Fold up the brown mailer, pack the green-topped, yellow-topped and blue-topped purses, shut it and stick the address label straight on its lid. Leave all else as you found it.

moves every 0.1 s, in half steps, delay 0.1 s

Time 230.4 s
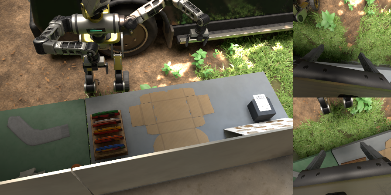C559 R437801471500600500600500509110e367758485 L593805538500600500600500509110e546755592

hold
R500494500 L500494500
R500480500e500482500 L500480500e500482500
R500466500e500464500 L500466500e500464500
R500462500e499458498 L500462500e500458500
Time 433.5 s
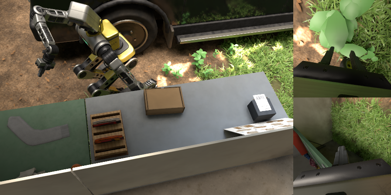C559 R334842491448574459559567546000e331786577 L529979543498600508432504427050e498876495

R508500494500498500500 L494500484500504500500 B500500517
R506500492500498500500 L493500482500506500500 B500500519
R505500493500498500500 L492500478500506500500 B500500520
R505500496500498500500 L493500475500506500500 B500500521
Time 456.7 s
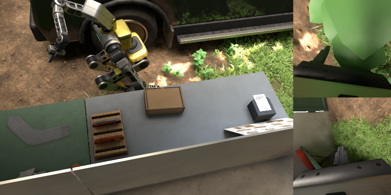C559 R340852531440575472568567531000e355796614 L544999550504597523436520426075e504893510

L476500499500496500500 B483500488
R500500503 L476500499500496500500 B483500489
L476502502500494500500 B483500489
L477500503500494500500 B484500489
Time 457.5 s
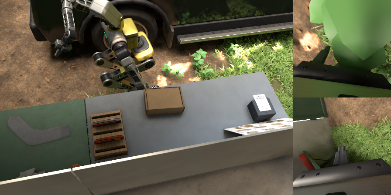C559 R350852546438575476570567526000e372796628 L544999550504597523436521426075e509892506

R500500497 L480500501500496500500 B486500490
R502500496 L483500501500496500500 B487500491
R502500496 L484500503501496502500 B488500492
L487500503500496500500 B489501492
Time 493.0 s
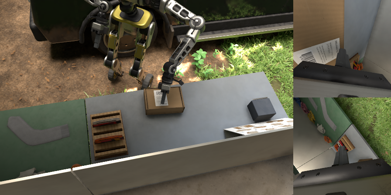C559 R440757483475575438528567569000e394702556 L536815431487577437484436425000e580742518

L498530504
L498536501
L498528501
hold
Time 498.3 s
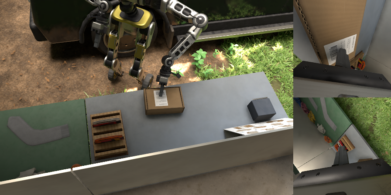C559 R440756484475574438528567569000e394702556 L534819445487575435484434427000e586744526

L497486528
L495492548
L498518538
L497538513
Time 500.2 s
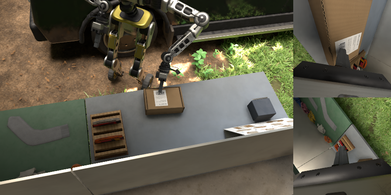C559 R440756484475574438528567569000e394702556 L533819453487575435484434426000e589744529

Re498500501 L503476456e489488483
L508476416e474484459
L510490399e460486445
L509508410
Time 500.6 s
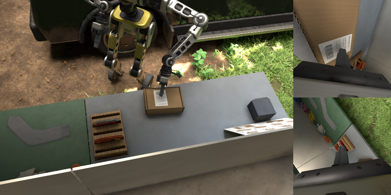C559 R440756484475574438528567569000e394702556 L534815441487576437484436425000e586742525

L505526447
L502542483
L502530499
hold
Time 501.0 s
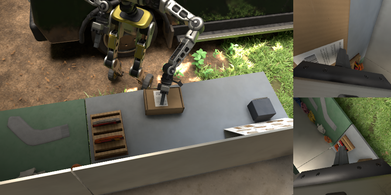C559 R440756484475574438528567569000e394702556 L535818431486575436484434426000e579742517

hold
hold
hold
L503528503
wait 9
L501486517
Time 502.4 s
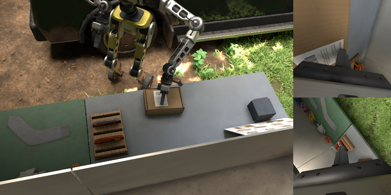C559 R440756484475574438528567569000e394702556 L535818431486575435484434427000e579743517

L500446531
L496414545
L498414564504502499500
L505432576509500498500
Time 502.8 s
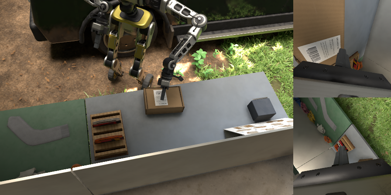C559 R440757483475575438528567569000e394702556 L535808436487576437484435425000e585741524

L513448585513500497525
L518456594516500497500
L520458600519500498540
L521460602520500496540e525526565
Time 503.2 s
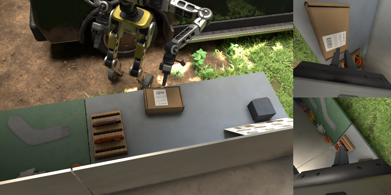C559 R440756483475575438528567569000e394702556 L538794457488583445483444419038e595743541

L521464594519500495537e517532556
L513478560e509520534
L504494520504500499500
hold
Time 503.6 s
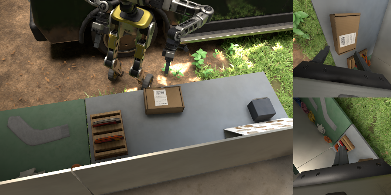C559 R440756484475574438528567569000e394702556 L541788472490587453481452415077e597747549

hold
L501500502 B500500499
B499500489
L500500500 B497500472
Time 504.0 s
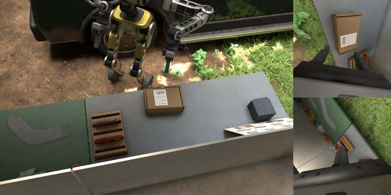C559 R439756484474575438528567569000e394702557 L541788473490588454481453414077e597747548

L497500500 B495500455
R497500503 B494500445
L497500500 B495500446
B496500456
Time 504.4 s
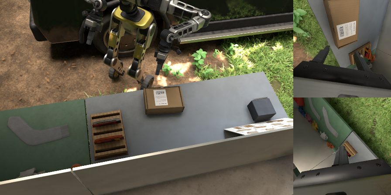C559 R426757491467575442536567565000e390702568 L526788468485588455471453417077e591747537

B497500474
L503500500 B499501488
R503500497 L506500501 B500501488
B501500475
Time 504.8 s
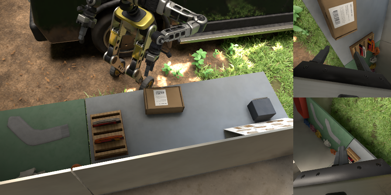C559 R417756498462574445542567561000e388702579 L513788465481588457463453420077e584747527

R498502501 L497500500 B500499458
B500500445
R497500503 L497500500 B500500436
B500500431
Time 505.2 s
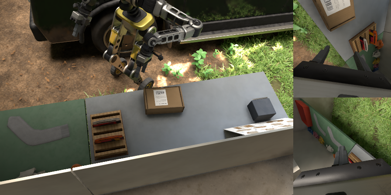C559 R405757505456575450549567556000e385702589 L497788463476588459455453424077e575747516

L497500500 B500500429
R498500501 B500500430
B500500435
B500500443
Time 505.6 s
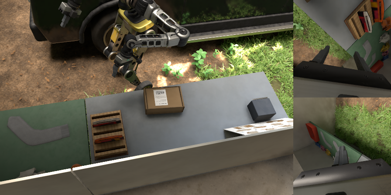C559 R385757524447575460560567545000e384702609 L467788462468588465440453436077e554747498

B500500454
R502500499 L503500500 B500500468
B500500483
R503500497 B503500495
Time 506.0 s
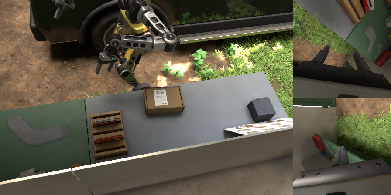C559 R374757539441575468566567535000e386702624 L446788466463588470431453445077e537747488

L503500497 B513500500
B527500501
B541500500
B551500500
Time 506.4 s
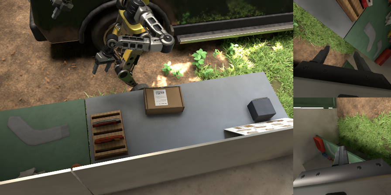C559 R370756537441574468565567535000e381702621 L442788463463588470431452446077e533747486

B557500500
B560500500
B560500500
B556500500
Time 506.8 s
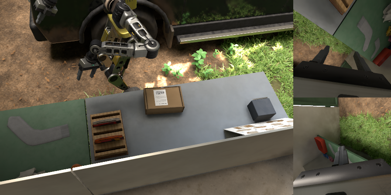C559 R346757524441575469566567535000e354702607 L417788451463588471431453446077e506747472

B548500500
B537500500
R503498500 B524500501
B511500500
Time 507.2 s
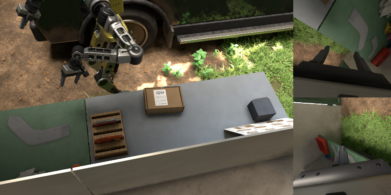C559 R329757515441575469566566535000e341702600 L401788442463588471431453445077e493747465

hold
hold
L501500502
hold
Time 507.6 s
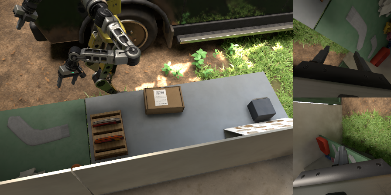C559 R327757514441575469566567535000e338702599 L399788441463588471431453446077e490747464

hold
hold
L492524540504498499500
L485548582510498497489
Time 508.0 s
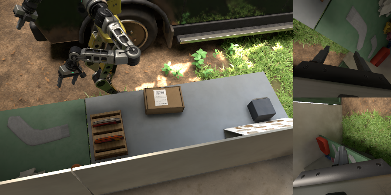C559 R327757514441575469566567535000e338702599 L398788442463588471431453445077e491747464

L483560596512498495500
L486564590510498497487
L491572580509498498500
L495580569507498499494
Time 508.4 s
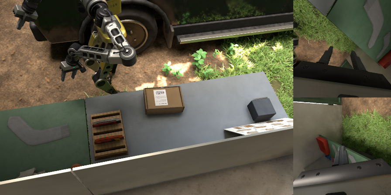C559 R327757514441575469566567535000e338702599 L395802461466591477431459441056e485744460

L502590556507498499500
L506598545506498501500
L509602539506498501500
L509604536504498502500
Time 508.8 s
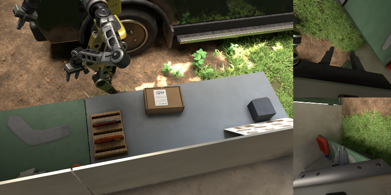C559 R327757514441575469566567535000e338702599 L395822473466592480432462438050e475744456

L512604534503498500500e447536486
L518604534504498499500e450548492
L525604534504500499500
L528600531503502497500
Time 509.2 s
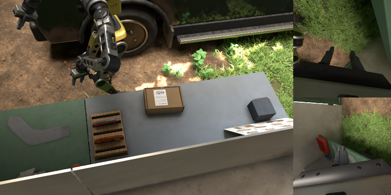C559 R327757514441575469566567535000e338702599 L398845481467593483433464436050e463751452

L535600530502504496500e469560510
L541600528501504494500
L547598526502504493500
L549596525501506492500
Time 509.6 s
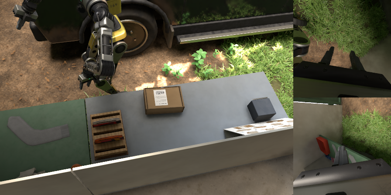C559 R327757514441575469566567535000e338702599 L408870488470594485429467437050e454767455

L552596525501506492500
L553594527501506492500
L558588527502506490500
L565580529501506489500e490552532
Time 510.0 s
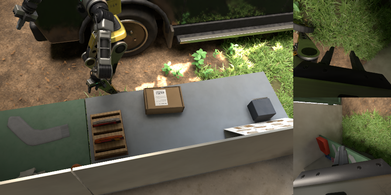C559 R327757514441575469566567535000e338702599 L418888493475596487425472440050e451777460

L574570533501506489500e494548531
L580560535503508487500e504542530
L587550537503508487500e513536531
L594544539503510487500e520534530
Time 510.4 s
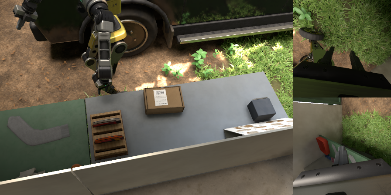C559 R327757514441575469566567535000e338702599 L437904501483598490419480444050e452790468

L600538540504510486500e537532532
L601534541503510485500
L602530543503510485500
L601526544504510486500
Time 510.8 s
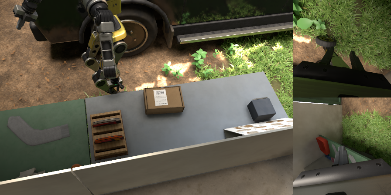C559 R327757514441575469566567535000e338702599 L458912510493600493414491451050e458797476

L601514544504510489500
L596504548504510489500e525518531
L593492550504510489500e533510525
L592482552504512492500e545504523
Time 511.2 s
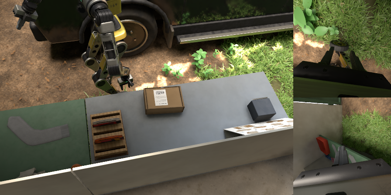C559 R327757514441575469566567535000e338702599 L477914519500600496410498456050e463800481

L593470553504512492500
L588462554505510493500
L588458557506512495500
L589456559506512495500
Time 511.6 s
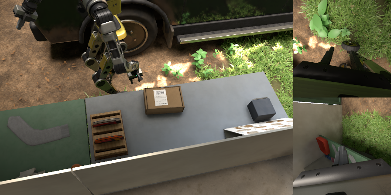C559 R327757514441575469566567535000e338702599 L497907531505600499407505464050e473800486

L587456558505512493500
L580460553503510495500e543494530
L551476533503506497500
L519492510
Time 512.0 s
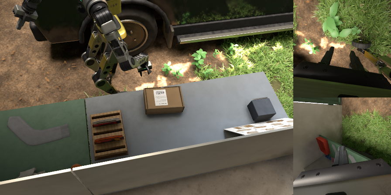C559 R327757514441574469566567535000e338702599 L515898543509600502404509472050e483799492

hold
hold
B499500501
B499500508
B500500521
